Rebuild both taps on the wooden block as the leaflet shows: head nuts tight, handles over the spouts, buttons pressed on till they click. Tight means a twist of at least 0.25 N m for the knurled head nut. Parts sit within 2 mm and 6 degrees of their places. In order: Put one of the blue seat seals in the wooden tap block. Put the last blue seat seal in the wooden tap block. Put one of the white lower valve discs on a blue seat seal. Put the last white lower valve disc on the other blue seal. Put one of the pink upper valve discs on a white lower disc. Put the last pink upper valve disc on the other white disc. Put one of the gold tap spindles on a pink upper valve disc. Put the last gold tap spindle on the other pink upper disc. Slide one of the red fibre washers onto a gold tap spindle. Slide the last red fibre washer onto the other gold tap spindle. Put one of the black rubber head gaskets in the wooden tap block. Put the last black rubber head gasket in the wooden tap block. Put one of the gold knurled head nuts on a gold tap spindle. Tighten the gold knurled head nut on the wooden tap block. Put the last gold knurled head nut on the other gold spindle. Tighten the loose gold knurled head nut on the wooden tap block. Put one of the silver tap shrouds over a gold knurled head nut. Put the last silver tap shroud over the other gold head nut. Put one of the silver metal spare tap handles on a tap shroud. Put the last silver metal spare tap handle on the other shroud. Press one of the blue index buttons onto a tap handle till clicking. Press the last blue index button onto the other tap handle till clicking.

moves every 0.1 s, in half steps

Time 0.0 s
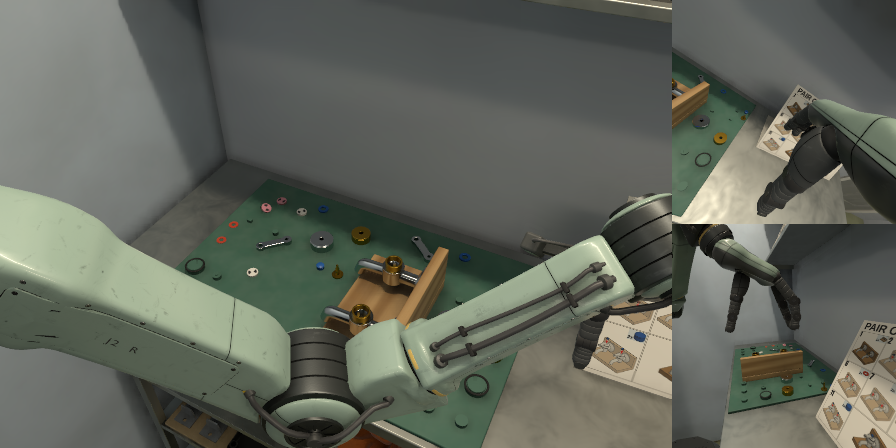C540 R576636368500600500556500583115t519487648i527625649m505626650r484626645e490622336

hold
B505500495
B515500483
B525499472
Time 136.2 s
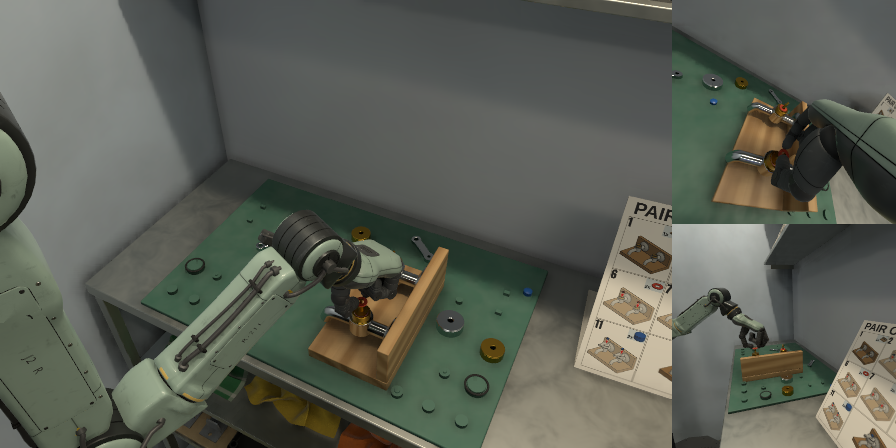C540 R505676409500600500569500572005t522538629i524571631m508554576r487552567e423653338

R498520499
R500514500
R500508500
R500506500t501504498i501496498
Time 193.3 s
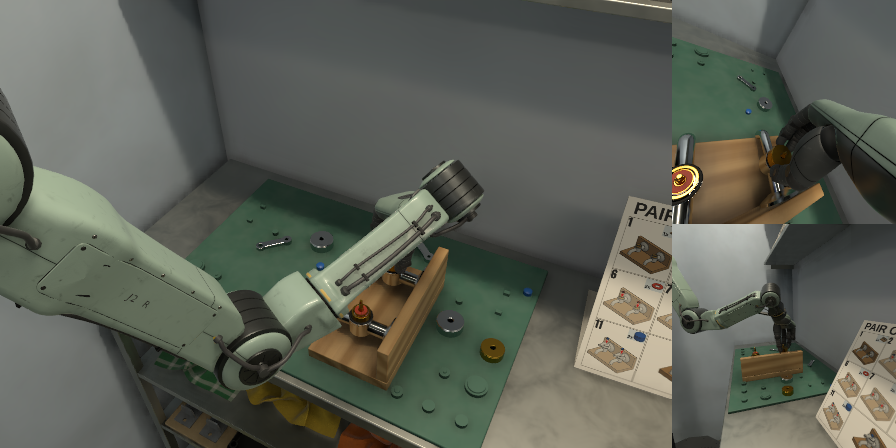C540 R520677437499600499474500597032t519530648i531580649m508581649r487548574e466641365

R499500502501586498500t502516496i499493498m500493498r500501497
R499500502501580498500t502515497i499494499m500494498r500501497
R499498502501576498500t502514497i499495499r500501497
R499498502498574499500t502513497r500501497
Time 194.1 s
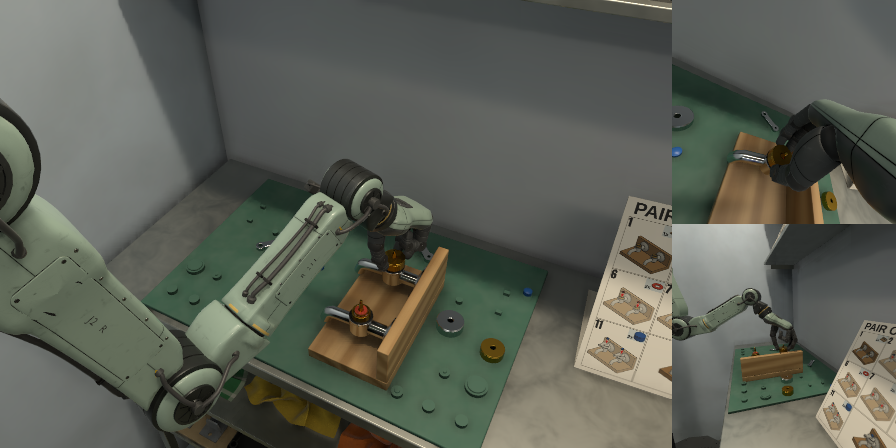C540 R520677437499600501577500564032t519530648i530581650m508582649r487552567e443650357

R500500500500566500500t502513497m499494498
R499500502498568499500
R499500502498570499500t502512498i499494499
R500500500498572499500t502511498
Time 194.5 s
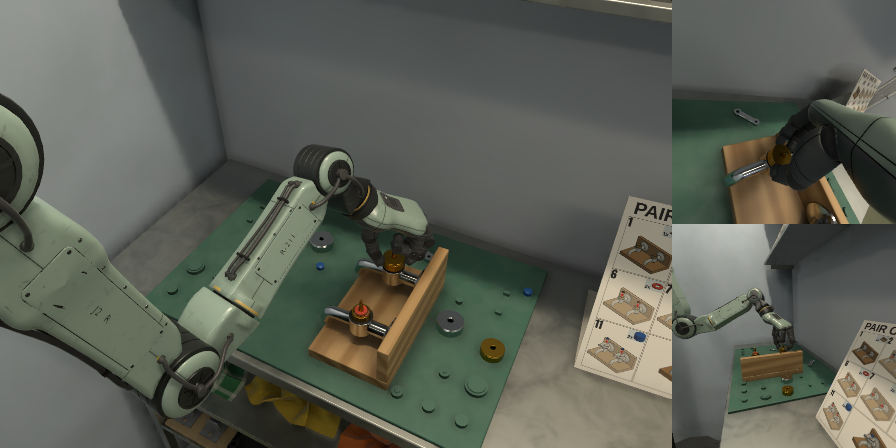C540 R520677437500600501599500517032t520530649i531581650m507582649r487552568e442649361

R500500500497574500500
R499500502499578502500
R499500502499582502500t501510498i499495499m500495499
R500500500497576500500t501506499i499497499m500497499
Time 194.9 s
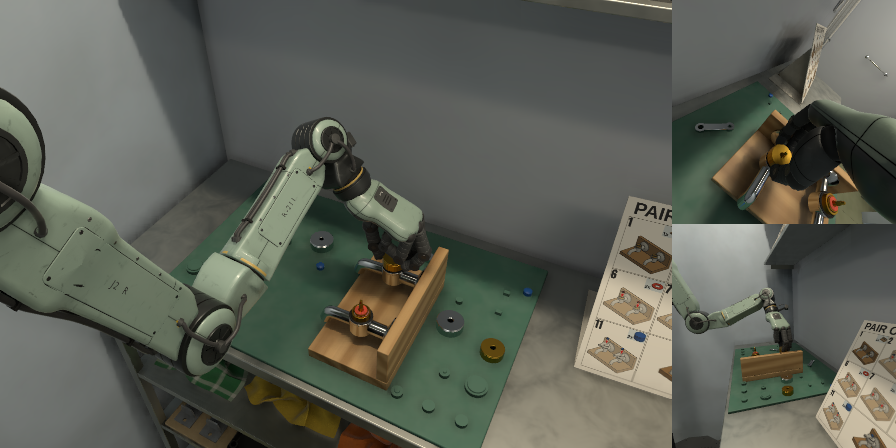C540 R520677437500600502591501459032t520530649i531581650m507582649r487552568e446645373

R500500500497558500500t500501500i500499500m500499500
R498498499497538500500t500499500i500501500m500501500
hold
Rt500499500i500501500m500501500
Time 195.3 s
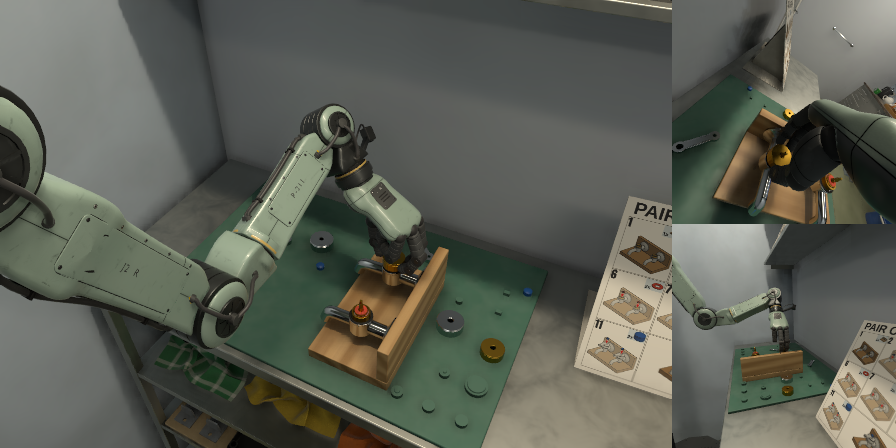C540 R520677437501600500579500439036t520528649i531583650m508584650r487552568e450641380

Ri500501500
R499500502t501497500i500503500m500503500
R499500502500498500500m500502500
R500500500500486500500t500499500m500500499
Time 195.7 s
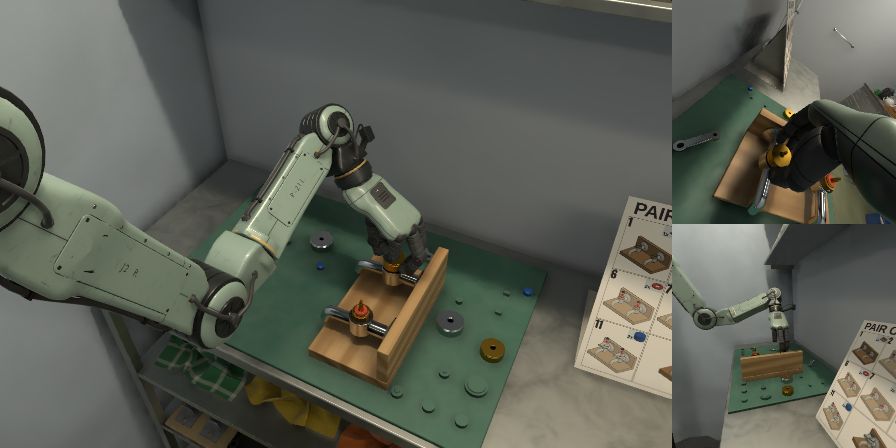C540 R519676437501600500581500441041t520526649i531586650m508586650r487552568e450641380

R500500500500468500500i500501500m500499500r500498504
R501502498500444500500m501500500r500499506
R501500498502426501500r500499506
R498500499502422501500m500501500r500499506
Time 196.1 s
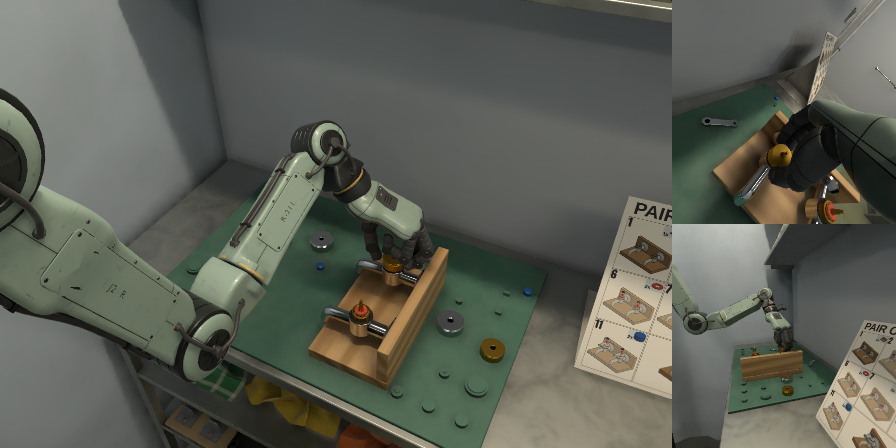C540 R519677437499600500598501483040t520526649i531586650m508585649r487551574e446646371

R500500500501424498500r500498505
R501500498501426498500r500498504
R501500498503428500500
R500500500503430500500i499500500
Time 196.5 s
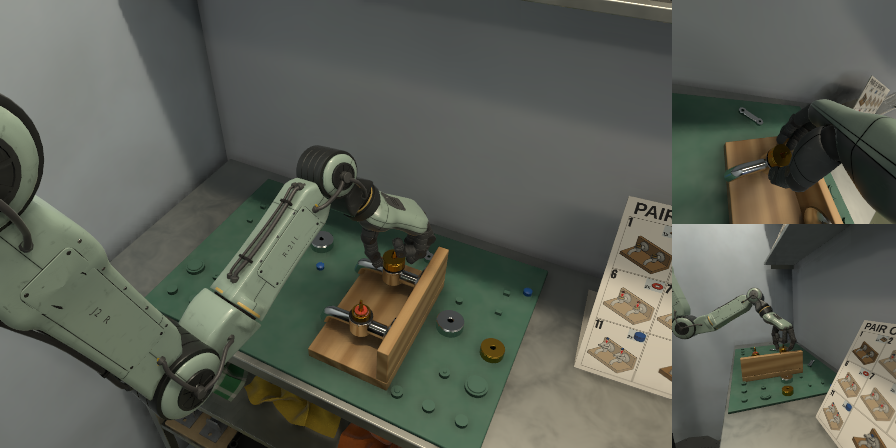C540 R519677437500600500592501538041t520526649i531586650m508586649r487548579e442649360

R500500500503432500500r500500501
R501500498502434501500
R501500498502434501500
R500500500503434500500
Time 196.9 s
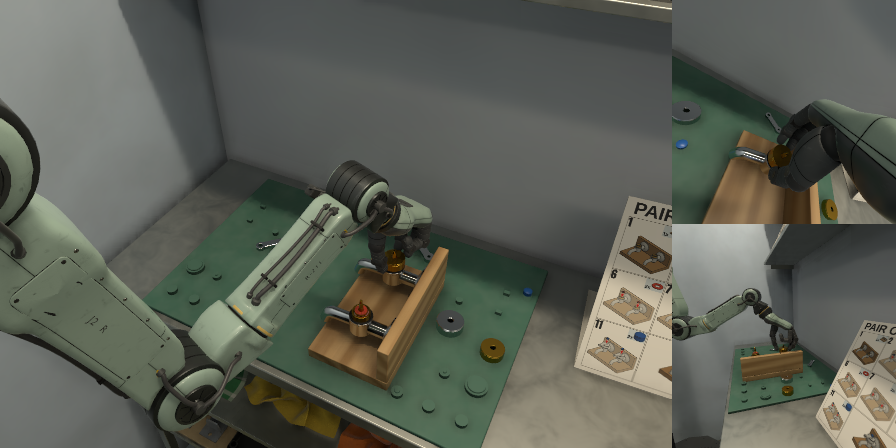C540 R519677437500600500561500579041t520526649i530586650m508586649r487548580e444650357

R500500500502434501500
R501498498500432500500
R503498500500430500500
R502500501500426503500
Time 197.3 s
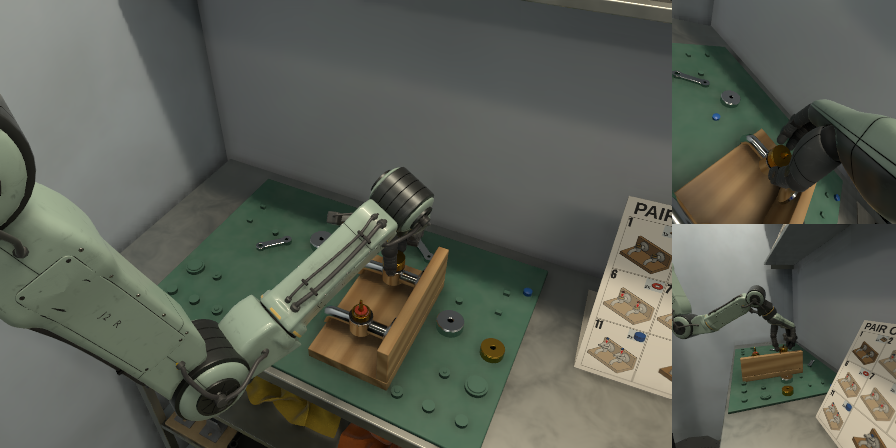C540 R519677437501600500512500599041t520526649i530586650m508586649r487548580e452647359

R502500501500422503500
R501500498500418503500
R501500498499414502500
R502498501499414502500t499501500i500499500
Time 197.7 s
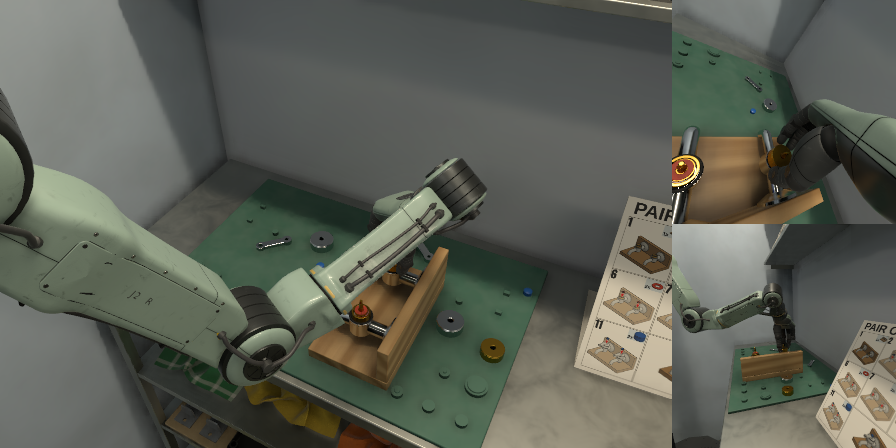C540 R520677437501600500451501587041t520526649i530586650m508586649r487548580e467640366

R500498500500428503500i500496500m500497501
R500498500500448503500i500494500m500496501
R500498500499470502500m500495500
Rt500505499i500499499m500499499
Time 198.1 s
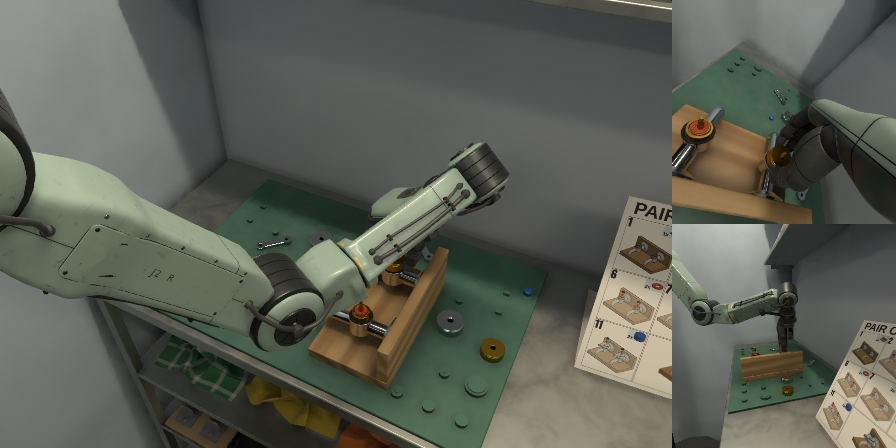C540 R520677437500600500425500566037t519526649i530582650m508582650r487548580e476633373

R498500499500508500500t501512498i500497499m500498498r500501497
R500498500500524500500r500500496
R498500499500546500500i500496499m500498499
R499500502500572500500t502511498i499495499m500497499r500500497
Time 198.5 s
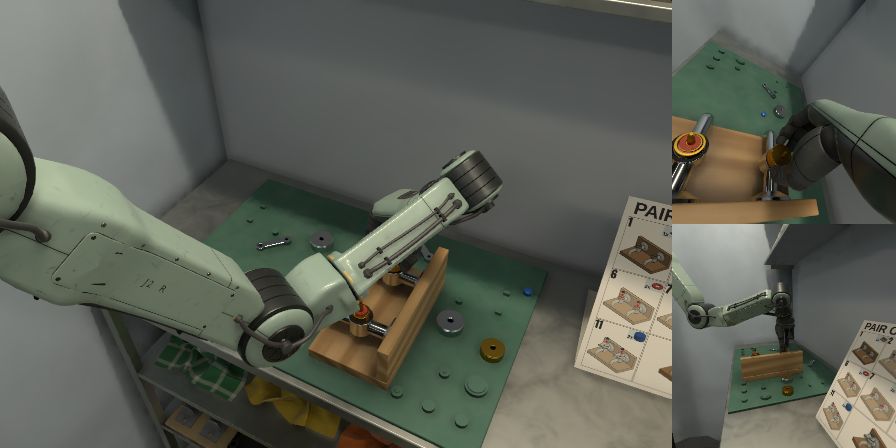C540 R520677437500600500444500583033t518529649i531582650m508582649r487548576e472636370

R497500500500584500500t502513497i499494498m500496499r500500497
R497500500500586500500t503514497r500500497
R499500502500584500500t503515496i499493498m500495498r500501497
R499498502500582500500r500501497
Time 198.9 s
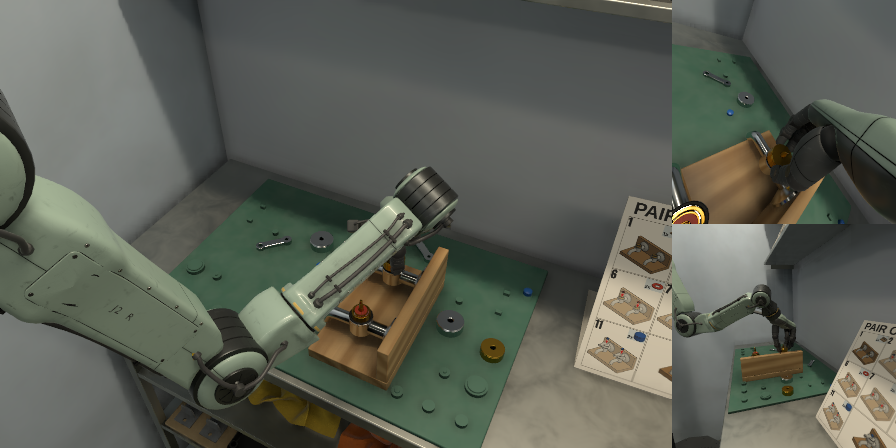C540 R520677437499600500505501600032t518530648i531581649m508581648r487549572e458645361

R497498500501578498500m500495499r500501497
R497498500500574497500t504516497r500501497
R499498502500572497500
R499498502501568498500
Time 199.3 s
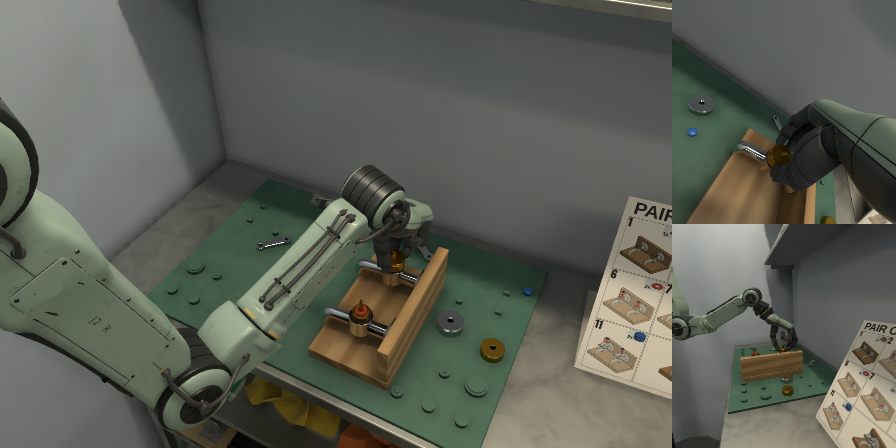C540 R520677437499600500558500582032t519530648i531582649m508581649r487550568e446649357

R497498503500566500500t503515496i499492498m500495498r499501499
R497498503500566500500t503514496
R499498502500568497500t503513497i499493499r500501499
R499498502498570499500
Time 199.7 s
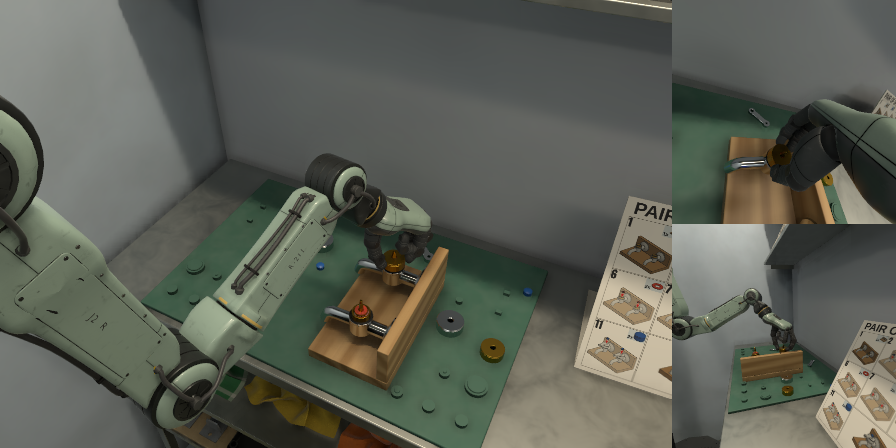C540 R520677437500600501590500543032t519530648i531582650m508581649r486552567e442650358

R499498502500570500500
R499498502500572500500
R500498503498574499500
R500500503497578500500
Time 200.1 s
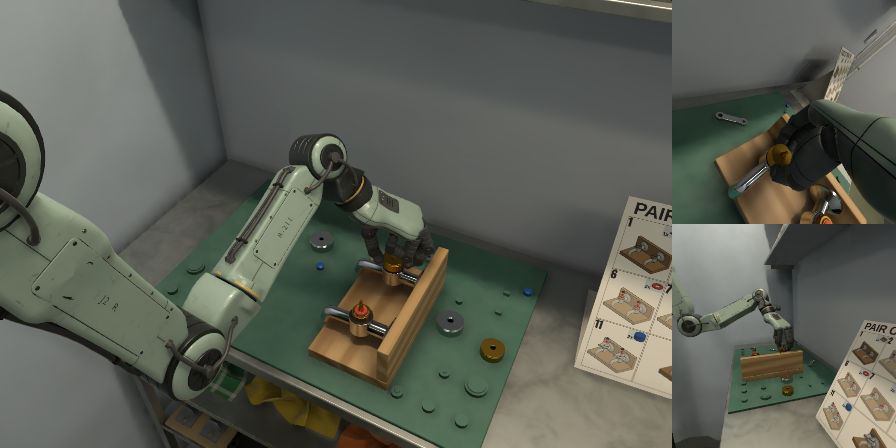C540 R520677437500600501599500488032t519530648i531582650m508581649r486552567e443648366

R499498502497582500500
R499498502498576499500t502508499i499496499m500497500
R500498503500558500500t500501500i500499500m500499500
R499498502499536502500t500499500i500501500m500501500
